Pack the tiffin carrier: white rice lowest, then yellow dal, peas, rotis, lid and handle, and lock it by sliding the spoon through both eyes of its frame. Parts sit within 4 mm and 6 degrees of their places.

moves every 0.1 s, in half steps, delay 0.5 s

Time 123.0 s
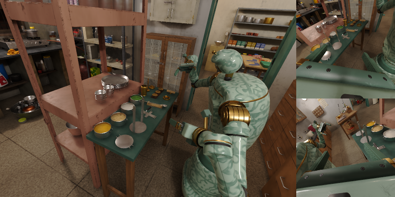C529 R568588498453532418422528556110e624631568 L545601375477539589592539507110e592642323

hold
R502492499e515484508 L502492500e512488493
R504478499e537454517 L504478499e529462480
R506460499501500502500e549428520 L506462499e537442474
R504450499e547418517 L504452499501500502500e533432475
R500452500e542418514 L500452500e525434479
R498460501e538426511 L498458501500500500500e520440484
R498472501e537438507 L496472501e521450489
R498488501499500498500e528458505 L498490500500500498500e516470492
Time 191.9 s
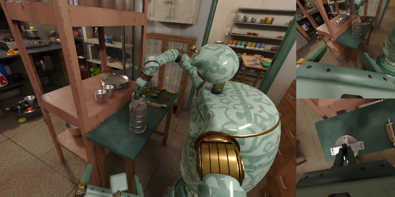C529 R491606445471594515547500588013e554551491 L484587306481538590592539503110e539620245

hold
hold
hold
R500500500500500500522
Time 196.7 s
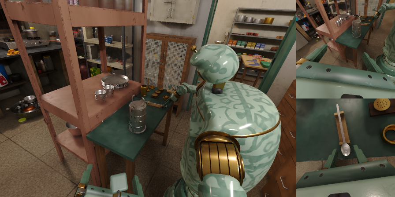C529 R546662512446582519533500594050e643607475 L484587306481538590592539503110e540620245

R500500500
R500500500500500500460
R500500500500500500460
R500498500500500500461
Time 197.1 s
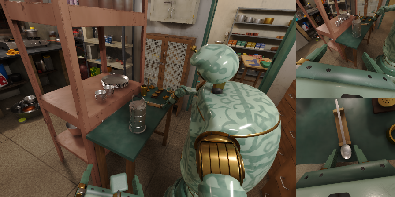C529 R544667512446582519533500594050e641609477 L484587306481538590592539503110e540620245

hold
hold
R502500499
hold
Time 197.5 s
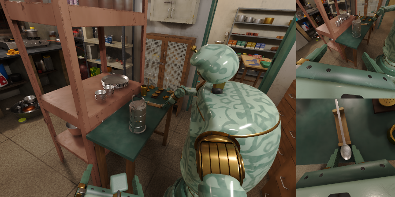C529 R544667512446582519533500594031e641609477 L484587306481538590592539503110e540620245

hold
hold
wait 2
R500482502500498500500
R499462504500492502500e503484505
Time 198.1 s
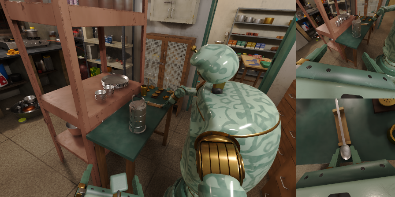C529 R544667512446582519533500594030e641609477 L484587306481538590592539503110e540620245

R498450501500482502500e504478507
R496444499499472504500e502472511
R489442493499466506500e497474514
R482444488499464506500e492480517
R479446483499464506500
R476444482499464506500
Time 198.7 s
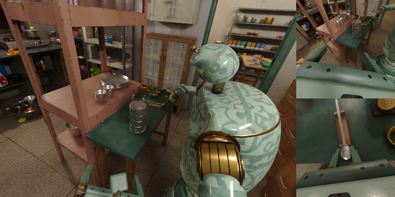C529 R544663512445582518531500595030e641607477 L484587307481538590592539503110e540620245

R476446482499464506500
R473446483499464506500e473484528
R471444483499464506500e468488529
R471444483499464506500e468484529
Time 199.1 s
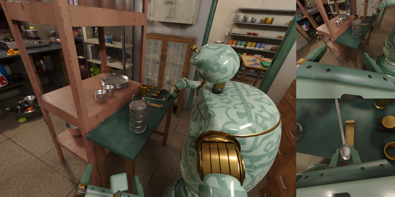C529 R542652511440580505510501599030e641602480 L484587306481538590592539503110e540620245

R470446480499464504500e464478532
R468446480499464504500e455478535
R466446480499464506500
R464444479499464506500
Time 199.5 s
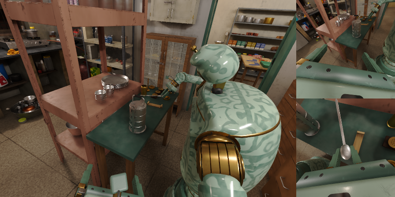C529 R536639507438577485480502598030e637597485 L484587306481538590592539503110e540620245

R464446477499464506500
R464448477499466506500
R469456482499474504500
R478470487500482502500
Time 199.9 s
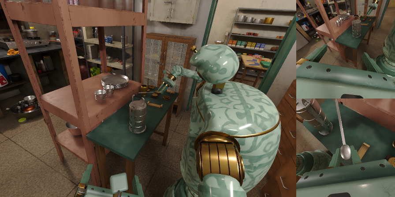C529 R530627503442575468453502588030e628593492 L484587306481538590592539503110e540620245

R489484493500490502500
hold
hold
hold
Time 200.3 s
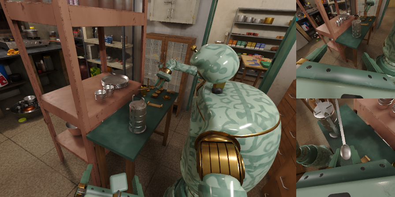C529 R522615498450572452431500573030e617586499 L484587307481538590592539503110e540620245

hold
hold
R502502500
hold
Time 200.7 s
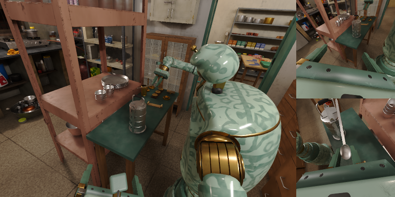C529 R519611496453571448425499566030e612583501 L484587307481538590592539503110e540620245

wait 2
R506502508503492497506
R511504515508482494500
R514508520511476490500
R513510522513472489500
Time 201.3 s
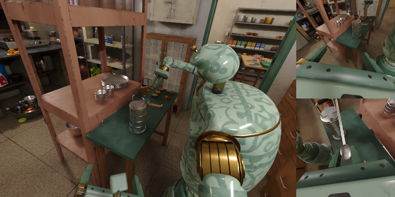C529 R519612496453571448425499566030e612583501 L484587307481538590592539503110e540620245

R509516514512476491500
R505522503510484492500
R499526494505492495500
R495526488505498497500
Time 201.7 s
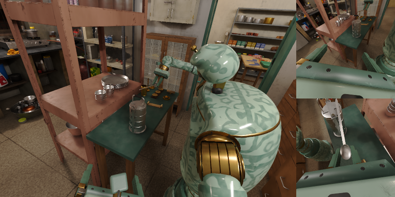C529 R520612499460575447419499559030e610582502 L484587307481538590592539503110e540620245

R493524488505500497500
R495518488504500499500
R497510493
R499502494
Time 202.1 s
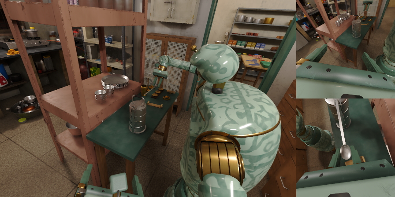C529 R522616501473581447412501547030e604579503 L484587307481538590592539503110e540620245

R496500491
R493498488
R494498490
hold
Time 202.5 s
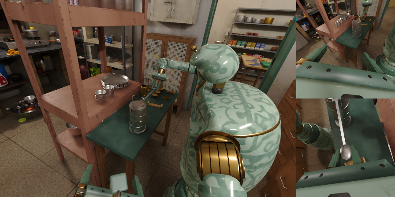C529 R521621498475583450411501546030e603579503 L484587306481538590592539503110e540620245

hold
hold
R495500488
R488500474502500499500
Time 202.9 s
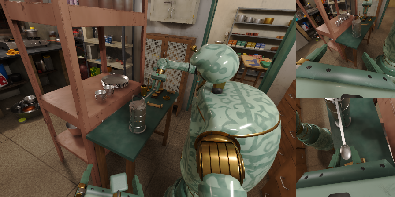C529 R520622496475583450411501546030e603579503 L484587306481538590592539503110e540620245

R481498460
R473498450
R468498443
R469498441
R474498446
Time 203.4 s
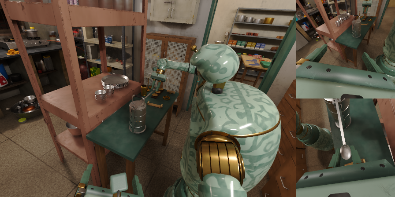C529 R519622495475583450411501546030e602579504 L484587307481538590592539503110e540620245

R479500458
R487498476
R496498491
hold
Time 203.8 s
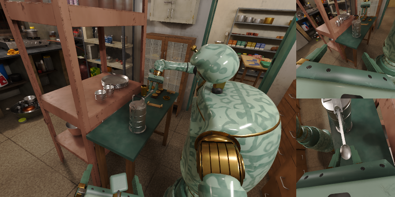C529 R513622485476584451411501546030e599577504 L484587307481538590592539503110e540620245

hold
R497498493
R492498484502500499500
R489500479e485488501
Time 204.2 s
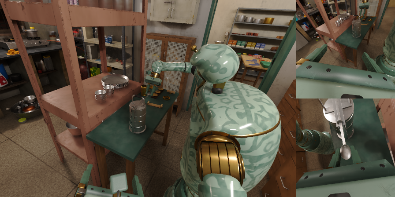C529 R509622476476584451411501546030e594576505 L484587306481538590592539503110e540620245

R489500477e487488501
R489498477
R487500476
R486500474
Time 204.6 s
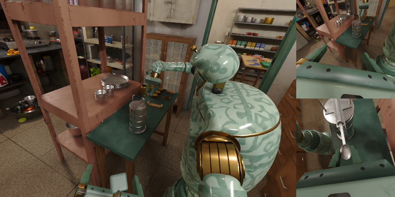C529 R508622475476584451411501546030e594576505 L484587307481538590592539503110e540620245

R489500477
R495500486
hold
hold
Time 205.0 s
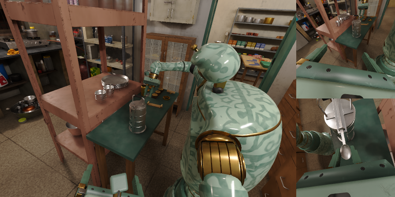C529 R506622470476584452411501546030e591574505 L484587306481538590592539503110e540620245

R500498500500500500520
hold
hold
hold
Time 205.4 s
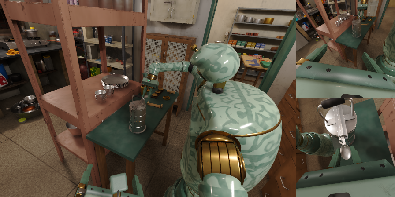C529 R503622466476584452411501546030e588574505 L484587306481538590592539503110e540620245

hold
hold
R506482510
R511464521
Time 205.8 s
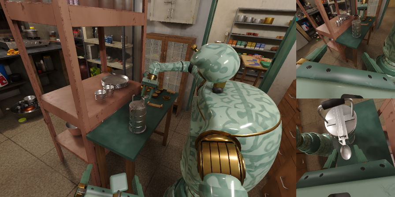C529 R503622466476584452411501546050e588574505 L484587306481538590592539503110e540620245

R518454529
R520450536
R525442549
R533436559
R537436562
R535440560
